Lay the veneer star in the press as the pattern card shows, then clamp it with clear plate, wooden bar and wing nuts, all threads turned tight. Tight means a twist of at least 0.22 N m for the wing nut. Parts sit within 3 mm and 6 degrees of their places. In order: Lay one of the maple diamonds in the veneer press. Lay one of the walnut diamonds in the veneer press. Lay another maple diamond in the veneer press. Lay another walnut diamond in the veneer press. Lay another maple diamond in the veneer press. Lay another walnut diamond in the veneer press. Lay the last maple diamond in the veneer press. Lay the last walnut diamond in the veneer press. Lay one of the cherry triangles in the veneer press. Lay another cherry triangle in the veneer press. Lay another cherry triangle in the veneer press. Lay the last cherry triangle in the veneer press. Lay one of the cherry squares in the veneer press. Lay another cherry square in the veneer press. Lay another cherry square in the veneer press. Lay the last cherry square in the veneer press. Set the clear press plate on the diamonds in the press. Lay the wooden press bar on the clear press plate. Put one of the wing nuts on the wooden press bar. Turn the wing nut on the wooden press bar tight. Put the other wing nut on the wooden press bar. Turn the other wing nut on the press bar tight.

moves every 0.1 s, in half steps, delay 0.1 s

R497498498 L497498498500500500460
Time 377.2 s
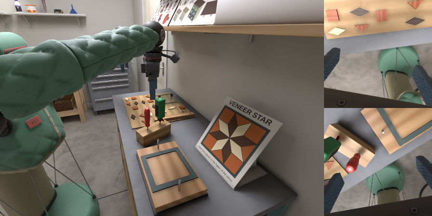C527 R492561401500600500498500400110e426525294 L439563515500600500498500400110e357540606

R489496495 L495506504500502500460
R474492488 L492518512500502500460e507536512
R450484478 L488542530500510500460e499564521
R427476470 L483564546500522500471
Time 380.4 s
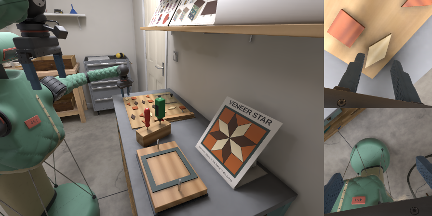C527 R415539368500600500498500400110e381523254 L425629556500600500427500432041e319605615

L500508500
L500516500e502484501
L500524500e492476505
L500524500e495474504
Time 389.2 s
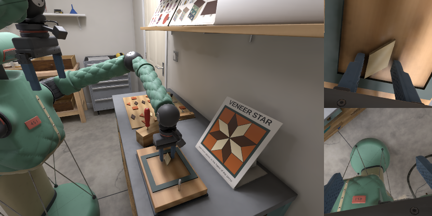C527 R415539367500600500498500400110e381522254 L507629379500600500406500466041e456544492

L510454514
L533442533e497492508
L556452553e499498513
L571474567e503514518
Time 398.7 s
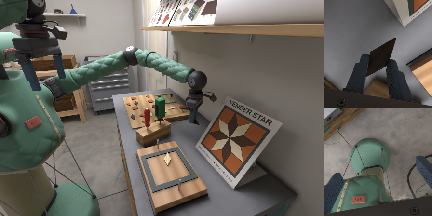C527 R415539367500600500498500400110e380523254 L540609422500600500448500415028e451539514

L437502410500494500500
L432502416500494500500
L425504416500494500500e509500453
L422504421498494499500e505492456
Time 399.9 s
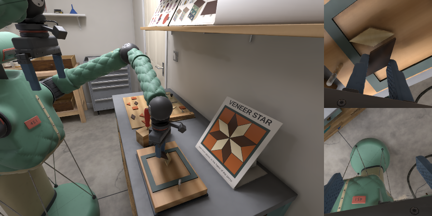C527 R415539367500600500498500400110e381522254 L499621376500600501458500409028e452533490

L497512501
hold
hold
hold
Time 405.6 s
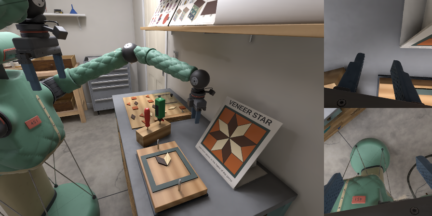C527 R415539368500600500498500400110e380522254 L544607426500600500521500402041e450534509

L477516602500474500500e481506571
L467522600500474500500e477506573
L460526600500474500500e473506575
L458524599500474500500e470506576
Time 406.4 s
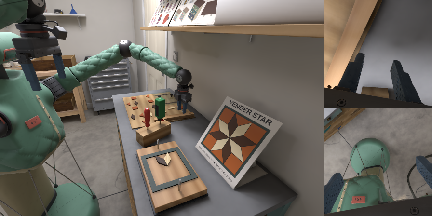C527 R414539368500600500498500400110e380523254 L531617468501600500555500416041e436532544

L466516604499474502500e466538576
L469512604499476502500e463524564
L471508605500476500500e462534566
L474504607502474501500e461546568
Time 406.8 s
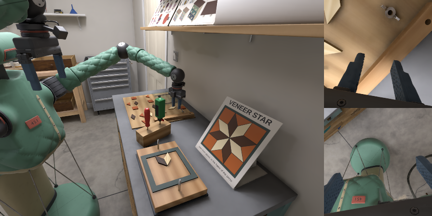C527 R415539368500600500498500400110e380523254 L525620489500600500569500428041e426537562

L478512605502474501500
L483520596500474500500
L488530571500480500500
L492532538500488500500
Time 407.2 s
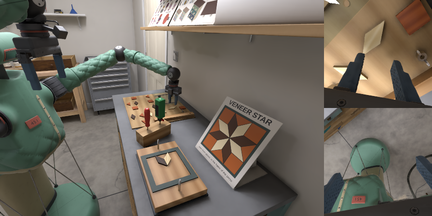C527 R414539368500600500498500400110e380523254 L521624510500600500581500442041e416545576

L497526512502494501500e510510495
hold
L498498496501498498500
hold
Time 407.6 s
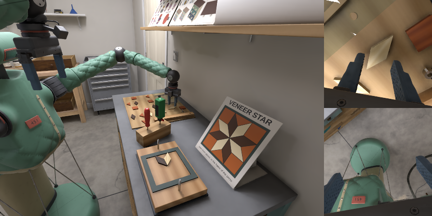C527 R415539368500600500498500400110e380523254 L520629513500600500584500445041e414547579

L497496501500500500500
L498500499
L498508499
L497516498
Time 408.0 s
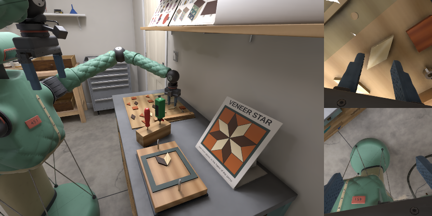C527 R414539368500600500498500400110e380523254 L520629513500600500584500445041e414547579

L497522498
L498520499
L498516499
L498510499
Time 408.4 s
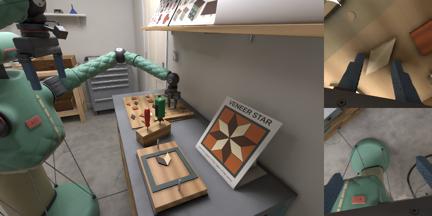C527 R415539368500600500498500400110e380523254 L520634513500600500584500445041e415549579

hold
hold
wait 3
L497496498
hold
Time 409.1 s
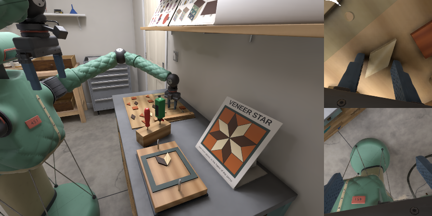C527 R415539368500600500498500400110e380523254 L520635513500600500584500445041e416550579

hold
L498496499
hold
L498496499500500500460
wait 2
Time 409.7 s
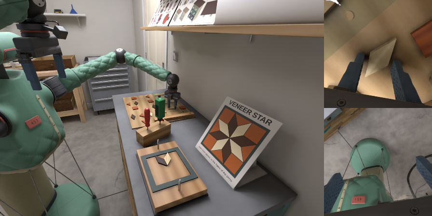C527 R415539368500600500498500400110e380523254 L520635513500600500584500445041e416550579

hold
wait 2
L498494499
L498480499
L500462493e510484485
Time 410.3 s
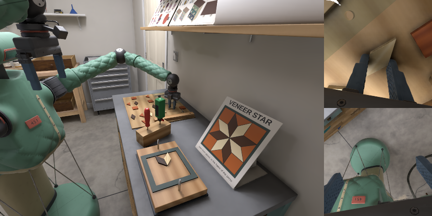C527 R415539368500600500498500400110e380523254 L520635513500600500584500445028e416550579

L508444469
L514432440
L522446417
L529462400e562480426
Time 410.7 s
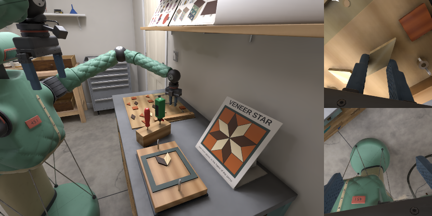C527 R414539368500600500497500400110e380523254 L522625507500600500584500445028e418545575

L529478395e565482418
L529480392e563488417
L530482391e563494412
L529482395e561498413
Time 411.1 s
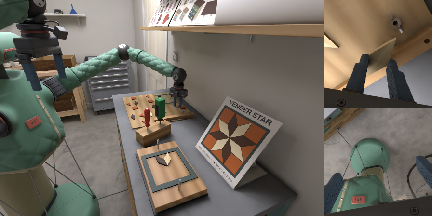C527 R415539368500600500498500400110e380523254 L528620485499600500584501445028e429540560

L529484392e559500407
L529486392e559506405
L530488391501504498500e555510402
L528490394498508499500e553512403
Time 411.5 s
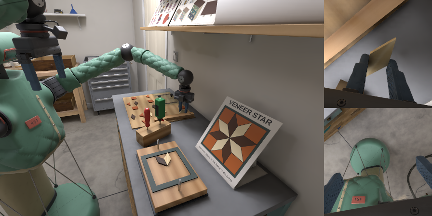C527 R414539368500600500498500400110e380523254 L535617463500600500584501445028e439538543

L519494393498514499500e547514404
L507496393498518499500e541518410
L484500399501520498500e531516425
L464500401500520500500e524510437
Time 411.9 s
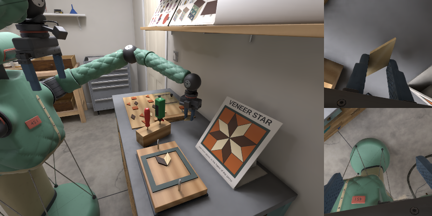C527 R415539367500600500498500400110e380523254 L539616439500600500578500438028e447539525

L450498404498520499500e520504444
L443498404498520499500e518506445
L439500406500520500500e515502443
L439500406500520500500e516506441
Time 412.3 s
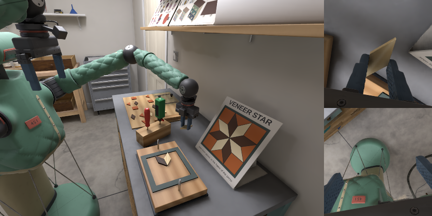C527 R414539368500600500498500400110e380523254 L531617419500600500568500427028e450538515

L440498409500520500500e515508443
L435500409499520502500e514508440
L434498410499520502500e511502438
L433498412498520499500e511504438
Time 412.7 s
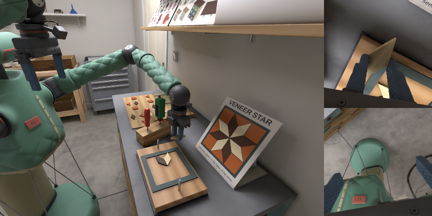C527 R415539367500600500497500400110e380522254 L516618396500600501556501417028e452535501

L433498412498520499500e512510437
L431504411500520500500e511512431
L436512414500520500500e512516429
L443520423499518502500e512520434
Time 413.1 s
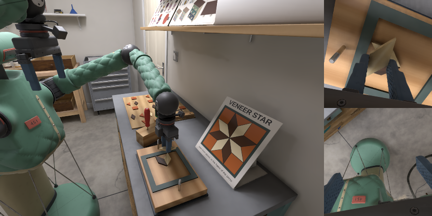C527 R414539367500600500497500400110e380522254 L504618379500600501544500410028e453535492

L458526447499514502500
L475526472500508500500
L488516492498504499500
L496504500
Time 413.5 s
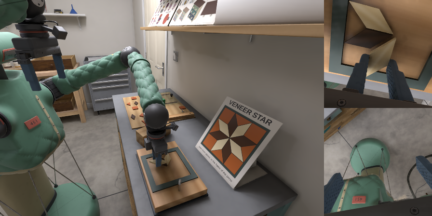C527 R415539367500600500498500400110e381522254 L495623367500600501535501406028e454537483

hold
hold
L496504502
L495508504
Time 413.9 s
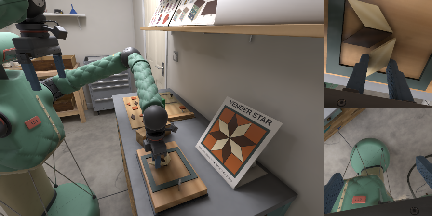C527 R414539368500600500498500400110e381522254 L495624367500600500534500406028e455537483

L498510503
L501506503
L500502504
L500498504
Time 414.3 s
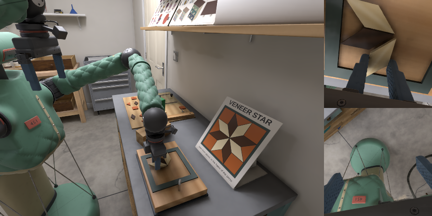C527 R415539367500600500497500400110e381522254 L495627367500600500534500406028e455539483

hold
L498498503
L498502503
L499504502
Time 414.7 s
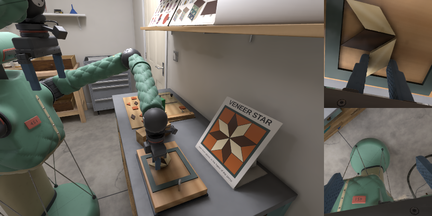C527 R414539367500600500498500400110e381522254 L495627367500600500534500406028e455539484

L499504502
L499502502
hold
hold
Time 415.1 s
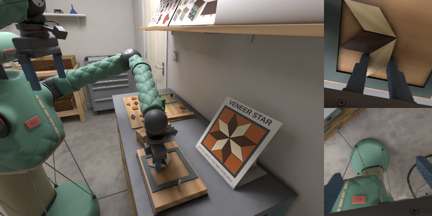C527 R415539367500600500498500400110e381522254 L495629367500600500534500406028e455540484

hold
L496498502
L496498502500500500513
hold
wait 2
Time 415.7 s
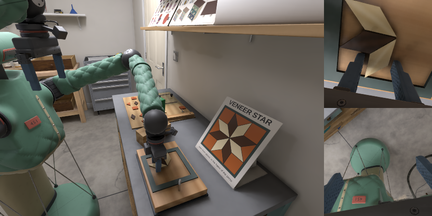C527 R415539367500600500498500400110e381522254 L495629367500600500534500406041e455540484

L499488502
L498472503
L486454515500504500500e494484506
L464440534500512500500e488472530
L442444553500520500500e486472555
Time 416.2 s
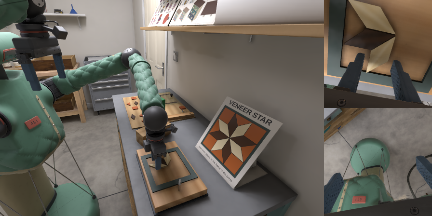C527 R415539367500600500498500400110e381522254 L494624368500600500533500406041e454537485

L426464567500522500500e486482570
L419484574500522500500e486488574
L417494577500522500500e485494578
L417496577502522501500e485498576
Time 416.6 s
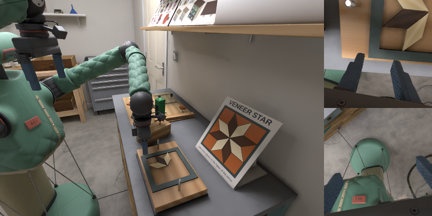C527 R414539368500600500498500400110e381522254 L480616381501600500519500402041e450530500

L416496579501522503500e482500576
L418496580501522503500e479500577
L419498581500522500500e478504579
L428502587500522500500e475510579
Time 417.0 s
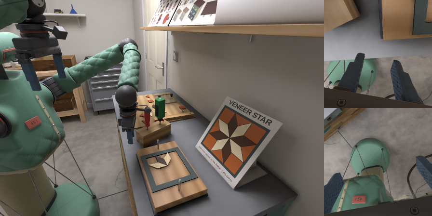C527 R415539367500600500498500400110e381522254 L462616399501600500501500400041e443527522

L442508594502522501500e473516587
L463508602501522503500e468524594
L481508611501522503500e463530602
L493506612502520501500e459534602
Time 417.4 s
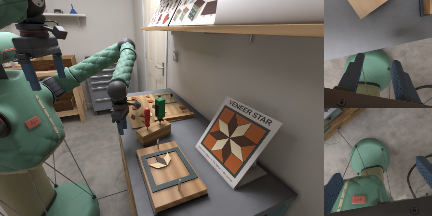C527 R414539367500600500498500400110e381523254 L452617416501600500487500401041e438529538

L495504611502520501500e452536600
L497504612500522500500e444534599
L497502612500522500500
L495502611502522501500
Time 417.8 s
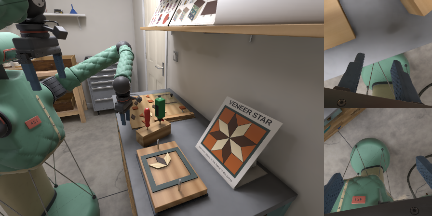C527 R415539368500600500498500400110e380523254 L451619440500600500472500404041e426535560

L497504612502522501500
L497504612500522500500e425542587
L499502613501520498500e419538581
L497502612501522498500e417542577
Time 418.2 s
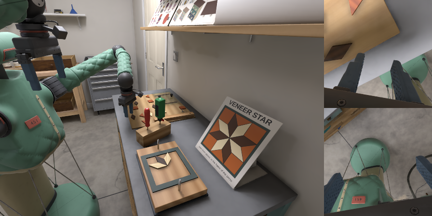C527 R415539368500600500498500400110e380523254 L451620463500600499456499410041e410544581

L497502612502522501500e418552573
L498500610502522501500e418550564
L500502612503522499500e413546561
L499502609501520498500e414544552
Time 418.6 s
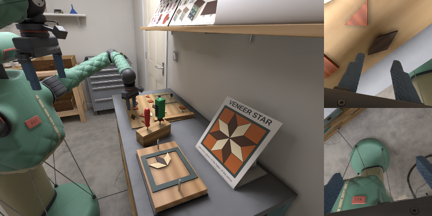C527 R414539368500600500498500400110e380523254 L450621487500600499443499418041e391554597

L498502610500520500500
L495502611502522501500
L496504609503522499500
L499508606503522499500
